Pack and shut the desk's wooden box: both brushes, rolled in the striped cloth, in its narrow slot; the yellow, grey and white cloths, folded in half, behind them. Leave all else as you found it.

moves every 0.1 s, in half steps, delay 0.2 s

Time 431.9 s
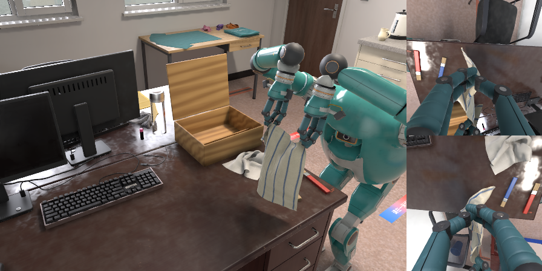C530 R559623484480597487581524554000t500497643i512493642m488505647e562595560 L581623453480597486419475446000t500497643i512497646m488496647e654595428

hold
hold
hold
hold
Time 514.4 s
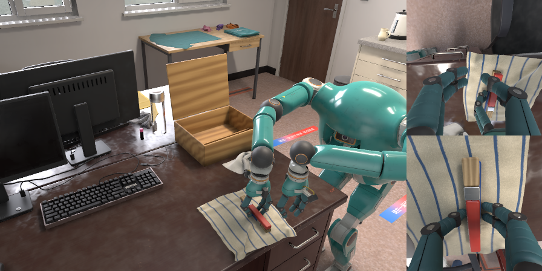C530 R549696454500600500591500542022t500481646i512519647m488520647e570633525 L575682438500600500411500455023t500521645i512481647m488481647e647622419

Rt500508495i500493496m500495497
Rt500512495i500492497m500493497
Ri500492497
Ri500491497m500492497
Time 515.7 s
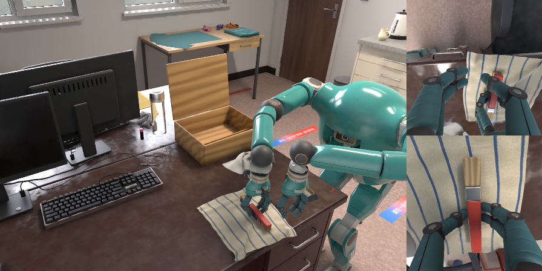C530 R548695454500600500591500542019t500482645i512518647m488518646e570632525 L575682438500600500411500455023t500521645i512481647m488481647e647622419

R488500494
R486500493
R488500492
R488500494
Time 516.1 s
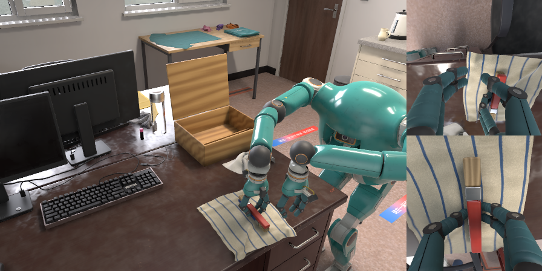C530 R546695453500600500591500542019t500482645i512518647m488518646e572633523 L575682438500600500411500455023t500521645i512481647m488481647e647622419

R491502498
R496504499
R496504499
R498504498
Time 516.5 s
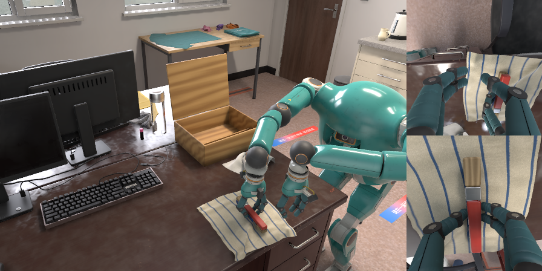C530 R544696452500600500591500542019t500482645i512518647m488518646e577634519 L575682438500600500411500455023t500521645i512481647m488481647e647622419

hold
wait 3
Rt500505498i500495499m500496499
Rt500499500i500499500m500499500
Rt500498500i500502500m500502500
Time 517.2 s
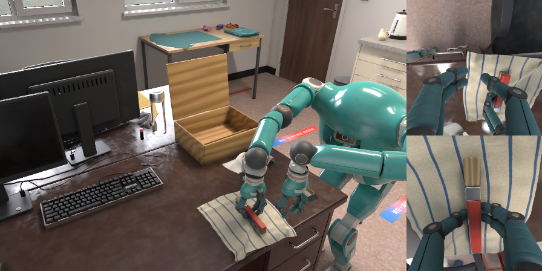C530 R544696452500600500591500542019t500482645i512518647m488518646e578635518 L575682438500600500411500455023t500521645i512481647m488481647e647622419

Rt500498500i500503500m500503500
Rt500497500i500504500m500504500
Rt500496500i500505500m500505500
Rt500496500
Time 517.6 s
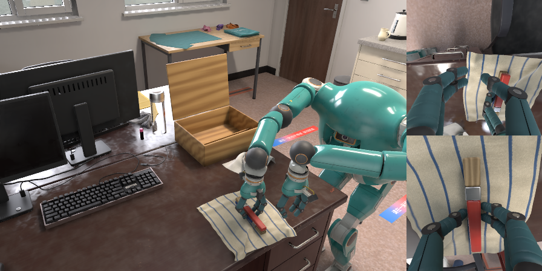C530 R544696452500600500591500542023t500479645i512520647m488520646e578635518 L575682438500600500411500455023t500521645i512481647m488481647e647622419

Rm500502500
hold
hold
hold
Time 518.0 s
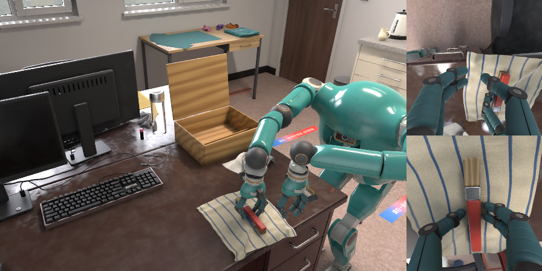C530 R544696452500600500591500542032t500475645i512525647m488524647e578635518 L575682438500600500411500455023t500521645i512481647m488481647e647622419

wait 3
R500492500
R500482500t500499500m500501500
R500470500 L500500502
R500466500 L498502502
R499468504500498500500 L498504502
R500472508500496500500t500501500i500499500 L498504502
